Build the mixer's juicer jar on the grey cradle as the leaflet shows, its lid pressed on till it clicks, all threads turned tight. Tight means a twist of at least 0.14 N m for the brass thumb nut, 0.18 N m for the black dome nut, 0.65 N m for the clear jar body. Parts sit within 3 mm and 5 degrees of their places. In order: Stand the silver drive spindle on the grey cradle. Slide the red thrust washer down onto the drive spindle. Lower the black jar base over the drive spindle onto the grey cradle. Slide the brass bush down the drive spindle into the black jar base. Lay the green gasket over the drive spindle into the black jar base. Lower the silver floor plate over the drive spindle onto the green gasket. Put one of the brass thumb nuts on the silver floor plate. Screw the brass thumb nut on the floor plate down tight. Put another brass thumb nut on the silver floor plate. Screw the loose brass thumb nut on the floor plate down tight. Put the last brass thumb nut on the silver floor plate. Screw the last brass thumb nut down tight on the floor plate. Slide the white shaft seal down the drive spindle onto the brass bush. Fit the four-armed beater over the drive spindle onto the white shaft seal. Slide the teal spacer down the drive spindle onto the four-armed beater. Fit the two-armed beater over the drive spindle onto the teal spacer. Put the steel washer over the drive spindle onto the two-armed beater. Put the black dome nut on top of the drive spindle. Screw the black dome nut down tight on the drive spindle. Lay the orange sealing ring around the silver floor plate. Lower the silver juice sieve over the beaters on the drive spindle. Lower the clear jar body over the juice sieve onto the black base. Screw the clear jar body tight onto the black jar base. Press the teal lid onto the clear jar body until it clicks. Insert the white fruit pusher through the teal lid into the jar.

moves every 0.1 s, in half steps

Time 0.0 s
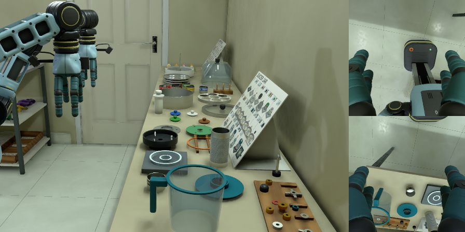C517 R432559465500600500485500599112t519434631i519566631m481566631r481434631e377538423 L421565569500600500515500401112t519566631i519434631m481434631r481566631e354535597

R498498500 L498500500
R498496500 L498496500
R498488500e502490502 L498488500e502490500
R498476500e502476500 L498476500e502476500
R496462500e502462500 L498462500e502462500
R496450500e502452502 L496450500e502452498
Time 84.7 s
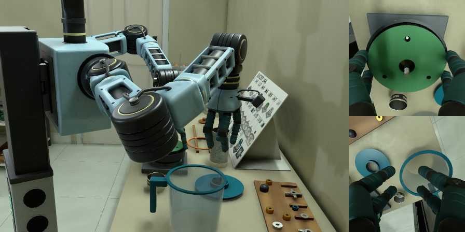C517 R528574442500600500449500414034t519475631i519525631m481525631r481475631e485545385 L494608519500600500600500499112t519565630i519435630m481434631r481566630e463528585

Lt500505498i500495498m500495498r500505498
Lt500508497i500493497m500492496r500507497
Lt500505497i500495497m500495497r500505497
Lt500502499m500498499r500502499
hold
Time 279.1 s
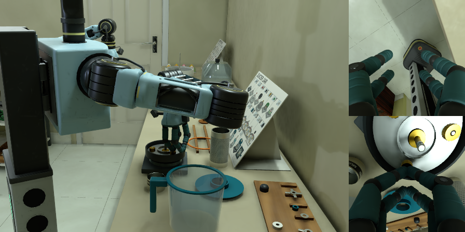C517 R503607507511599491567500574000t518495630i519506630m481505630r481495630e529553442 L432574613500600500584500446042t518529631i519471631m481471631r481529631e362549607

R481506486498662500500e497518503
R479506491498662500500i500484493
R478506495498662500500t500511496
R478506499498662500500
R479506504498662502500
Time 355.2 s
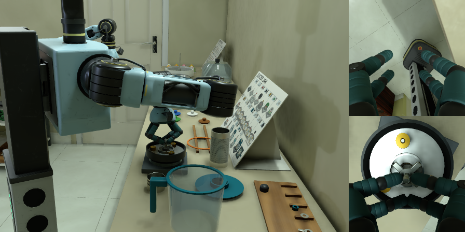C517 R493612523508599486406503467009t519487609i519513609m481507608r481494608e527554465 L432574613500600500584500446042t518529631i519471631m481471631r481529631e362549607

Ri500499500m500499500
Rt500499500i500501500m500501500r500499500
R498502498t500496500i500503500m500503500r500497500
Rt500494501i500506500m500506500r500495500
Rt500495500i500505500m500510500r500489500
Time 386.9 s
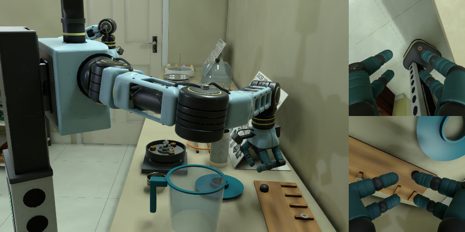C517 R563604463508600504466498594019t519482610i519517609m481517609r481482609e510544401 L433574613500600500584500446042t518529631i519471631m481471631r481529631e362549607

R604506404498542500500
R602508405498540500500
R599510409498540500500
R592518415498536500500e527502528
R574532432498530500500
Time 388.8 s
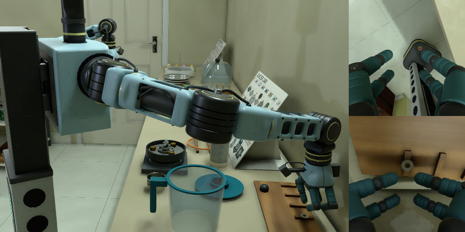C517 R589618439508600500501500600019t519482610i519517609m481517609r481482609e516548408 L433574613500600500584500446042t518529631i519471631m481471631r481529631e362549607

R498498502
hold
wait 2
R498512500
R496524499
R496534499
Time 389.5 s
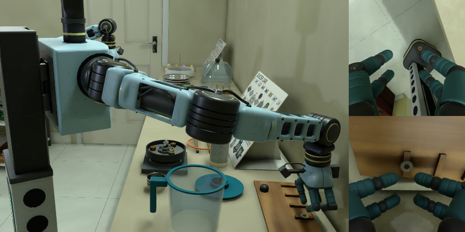C517 R589620439508600500501500600019t519482610i519517609m481517609r481482609e516548409 L432574613500600500584500446042t518529631i519471631m481471631r481529631e362549607

R498534500
R498528500
R498520502
R498512500
hold
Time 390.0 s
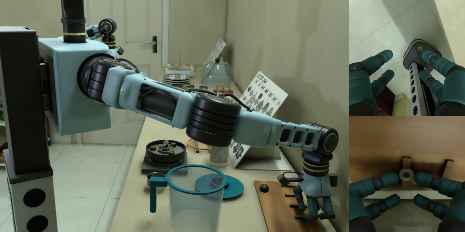C517 R589625439507600500501500600019t519482610i519517609m481517609r481482609e517550410 L433574613500600500584500446042t518529631i519471631m481471631r481529631e362549607

hold
hold
Rt500506499i500495500m500495500r500505500
hold
Rt500505500i500495500m500495500r500505500
Rt500501500i500500501m500495500r500505500
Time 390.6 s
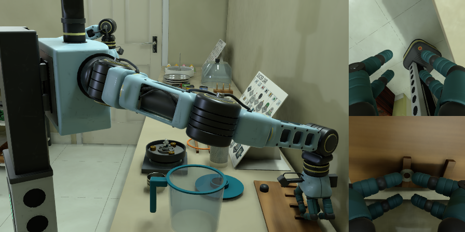C517 R589626439508600500501500600011t519487609i519514609m481513609r481486609e517550410 L433574613500600500584500446042t518529631i519471631m481471631r481529631e362549607

R498500500t500499500i500501500m500495500r500505500
Rm500495500r500505500
Rm500495500r500505500
Rm500495500r500505500
Rt500502500i500497499m500499499r500502499
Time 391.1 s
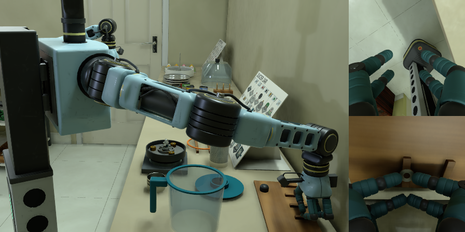C517 R589626439508600500501500600011t519486609i519514609m481507609r481493610e517550410 L433574613500600500584500446042t518529631i519471631m481471631r481529631e362549607

Rt500503499i500495498m500497497r500503497
R498498500t500503499
R498492500i500495498
R498484500
R498476500t500503498
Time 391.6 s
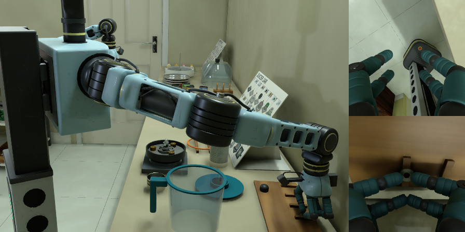C517 R589625439508600500501500600009t519487609i519513609m481506608r481494608e517550410 L433574613500600500584500446042t518529631i519471631m481471631r481529631e362549607

R498470500
R498470500
R498474500
R498482500
hold
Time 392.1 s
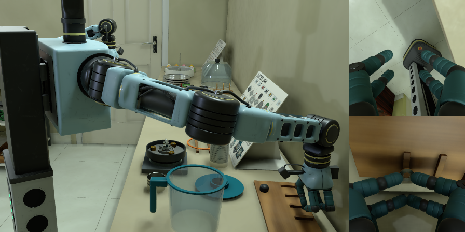C517 R589620439508600500501500600009t519487609i519513609m481506608r481494608e516548409 L433574613500600500584500446042t518529631i519471631m481471631r481529631e362549607

hold
hold
hold
R498480500
R496460501
R488434508500498500500
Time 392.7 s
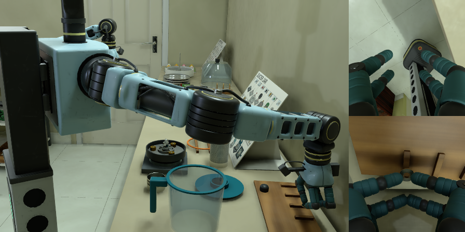C517 R589618439508600500501500600009t519487609i519513609m481506608r481494608e516548408 L433574613500600500584500446042t518529631i519471631m481471631r481529631e362549607

R477418520500492500500
R458420536500484500500
R437432554502478500500
R417454572502470502500
R404472586502464502500
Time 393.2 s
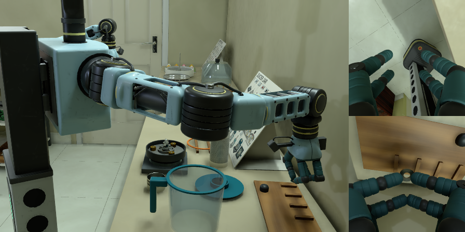C517 R580603447508600501490500600009t519487609i519513609m481506608r481494608e512544403 L433574613500600500584500446042t518529631i519471631m481471631r481529631e362549607

R394486592500460502500
R392494595500460502500
R390496595502460502500
R389496597501460504500e509496506
R389496597501458504500
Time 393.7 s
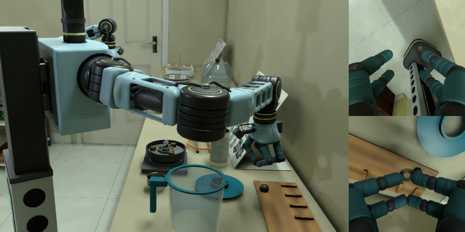C517 R559601466508600503464500593009t519487609i519513609m481506608r481494608e511544402 L432574613500600500584500446042t518529631i519471631m481471631r481529631e362549607

R389496597502458502500
R389496597502458502500
R389496597502458502500
R389496597501458504500
R389496597501458504500e545504567
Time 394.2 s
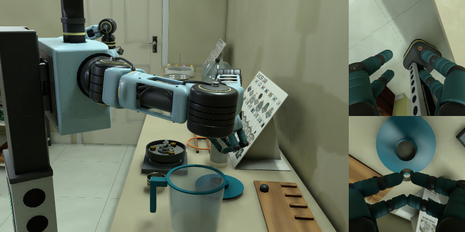C517 R540600484506600504441500581009t519487609i519513609m481506608r481494608e517545409 L432574613500600500584500446042t518529631i519471631m481471631r481529631e362549607

R389496597502460502500t500502499i500495496e547502577
R389496597502460502500
R390496595502460502500
R390498595502458502500
R392498594502460502500
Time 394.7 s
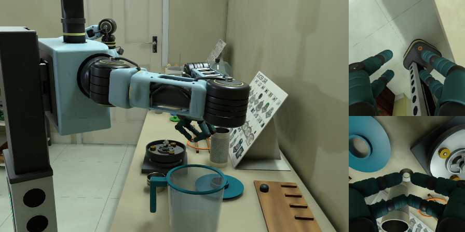C517 R516599506503600506419499559009t519487609i519512609m481506608r481494608e526545427 L432574613500600500584500446042t518529631i519471631m481471631r481529631e362549607

R395498590502460502500
R405498580502466502500
R420500567502470502500
R443510547502478502500
R463520529
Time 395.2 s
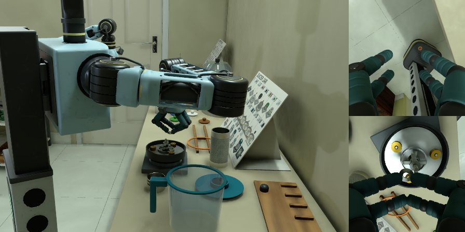C517 R498600522501600506408499539009t519487609i519512608m481506608r481494608e530547449 L432574613500600500584500446042t518529631i519471631m481471631r481529631e362549607

R481526514502492500500
R491522506e500504508
R496514501
hold
R498502498
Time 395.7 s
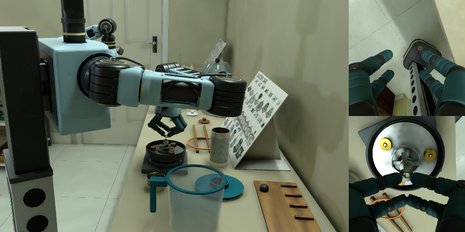C517 R496603524501600507406498535009t519487609i519512608m481506608r481494608e530548452 L432574613500600500584500446042t518529631i519471631m481471631r481529631e362549607

hold
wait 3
R501500496
R501500494
hold
R499500496
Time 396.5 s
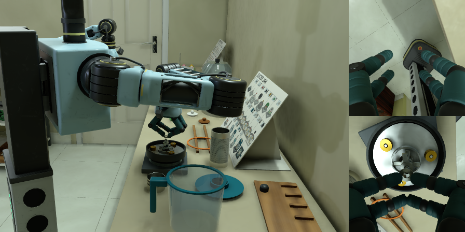C517 R496604523501600507406498535009t519487609i519512608m481506608r481494608e530548451 L432574613500600500584500446042t518529631i519471631m481471631r481529631e362549607

hold
hold
R498504498
R498508498498500498500
R498514498t500504498i500496498
R498514498
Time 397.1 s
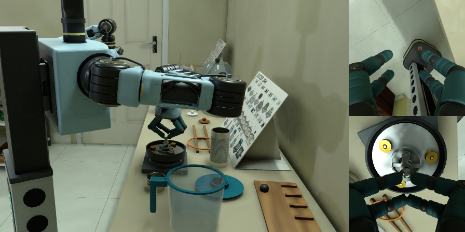C517 R496605523501600506406499535009t519487609i519512609m481506608r481494608e530549452 L432574613500600500584500446042t518529631i519471631m481471631r481529631e362549607

hold
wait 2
R498500498
hold
hold
R500504498
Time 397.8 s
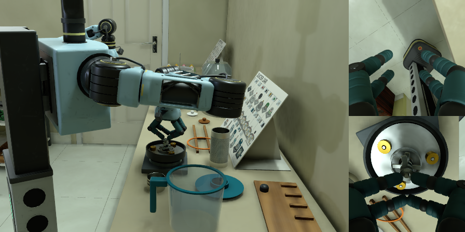C517 R496606523502600506406499535009t519488609i519513609m481506608r481494608e529549452 L432574613500600500584500446042t518529631i519471631m481471631r481529631e362549607

R500508498
R500512498
R498510498t500502499i500496498m500498499
Rt500501499i500499499m500499499r500501499
R498504498t500499500i500501500m500501500r500499500
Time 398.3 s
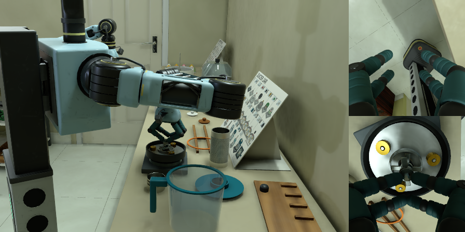C517 R496608524502600506406499535009t519487609i519513609m481506608r481493609e529550452 L432574613500600500584500446042t518529631i519471631m481471631r481529631e362549607

Rt500496500i500504500m500503500r500497500
Rt500494500i500506500m500505500r500495500
Ri500504500m500510500r500490500
Rt500498500
hold
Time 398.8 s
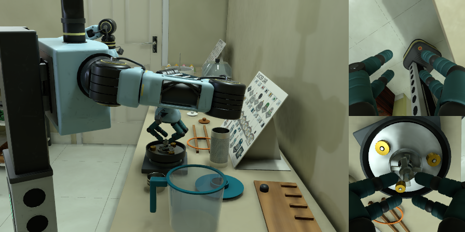C517 R496608524502600506406499535020t519482609i519518609m481516609r481484609e529551452 L432574613500600500584500446042t518529631i519471631m481471631r481529631e362549607

hold
hold
R500482498
R500468498
R500458498
R498462498
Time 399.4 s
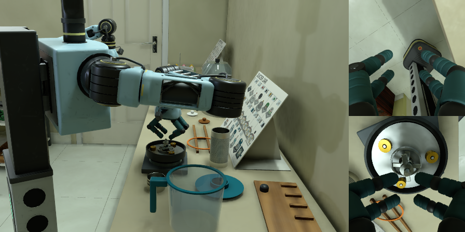C517 R496605524502600506406499535019t519482609i519518609m481517609r481482609e530549452 L432574613500600500584500446042t518529631i519471631m481471631r481529631e362549607

R499474496
hold
hold
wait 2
Rt500498503i500502502m500502503r500498503
Rt500488513i500512513m500512514r500488514
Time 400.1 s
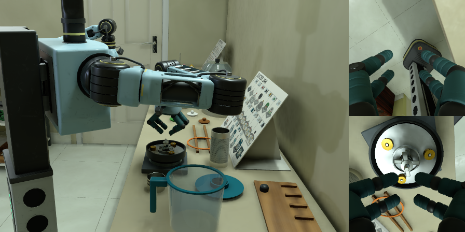C517 R496601523502600506406499535020t519482610i519518610m481518609r481482609e530548452 L432574613500600500584500446042t518529631i519471631m481471631r481529631e362549607

Rt500473521i500530521m500530522r500470522
Rt500462518i500541519m500541519r500459519
Rt500465509i500536510m500536510r500464510
R498498498i500521502m500521502r500479502
Rt500490499i500511499m500511499r500489499
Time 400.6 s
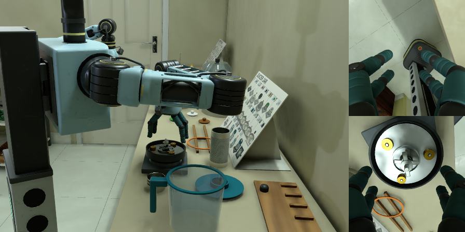C517 R496601523502600506406499535108t519437632i519561632m481561632r481439632e530548452 L432574613500600500584500446042t518529631i519471631m481471631r481529631e362549607

hold
Rm500503500
R500490498i500501500
R503474497500498500500
R510460490500490500500t500512500i500487500m500488500r500512500
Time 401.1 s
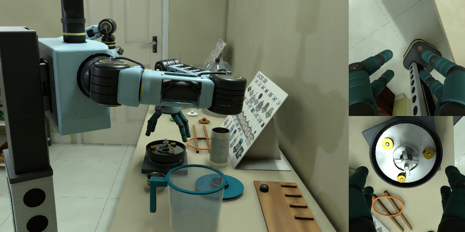C517 R496600523502600506406499535112t519434631i519566631m481566631r481434631e530547452 L432574613500600500584500446042t518529631i519471631m481471631r481529631e362549607

R521454480500476500500
R538462467500458500500t500511500i500488500m500489500r500511500
R555476454500440500500t500511500i500489500m500490500r500511500
R569490443500424500500t500511500i500488500m500489500r500511500
R579496435500412498500t500511500i500488500m500489500r500511500
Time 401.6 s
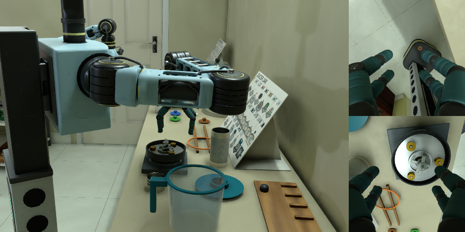C517 R504593517499600506400499505079t519452632i519548631m481550632r481451631e529544442 L432574613500600500584499446042t518529631i519471631m481471631r481529631e362549607

R586498431500404498500t500511500i500489500m500490500r500511500
R589500429498400498500t500511500i500489500m500489500r500511500
R591500427498398498500t500511500i500488500m500489500r500511500
R591500427498398498500t500510500i500489500m500489500r500511500
R591498427498398498500t500505500i500495500m500490500r500505500e477490438
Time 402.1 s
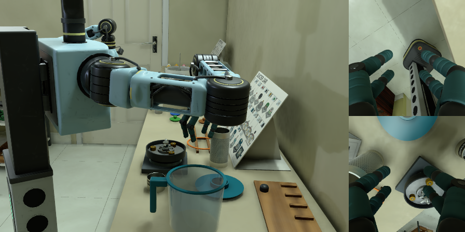C517 R522593503496600505420500441047t519469632i519532631m481534632r481466632e525544424 L432574613500600500584499446042t518529631i519471631m481471631r481529631e362549607

R589500427498398498500t500504500i500495500m500494500r500505500
R589498427500398498500t500502499i500497499m500498499r500503499
R589500427500398498500t500506498i500491498m500493498r500509498
R589500427500398498500t500501500i500499500m500498500r500503500
R589500429498398498500
